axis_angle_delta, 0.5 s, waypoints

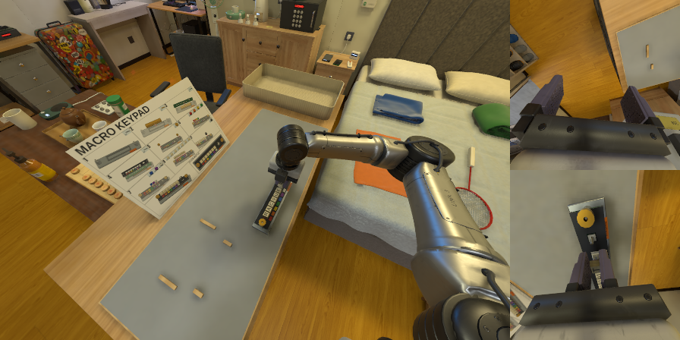R 443 -269 85, 0 0 -100, -85 -53 0, 17. L 351 407 337, 0 0 -100, 0 -100 0, 94. Base. Head -30 54. Camera 223 -36 570, 51 -29 -81, -50 -87 0

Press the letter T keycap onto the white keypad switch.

right position: 0.0 0.0 -1.9; rotation: -0.02 -0.19 0.98 0.8; gripper: 0.0
left position: 0.0 0.0 0.0
base: 0.0 0.0 0.0
head: 0.1 0.0
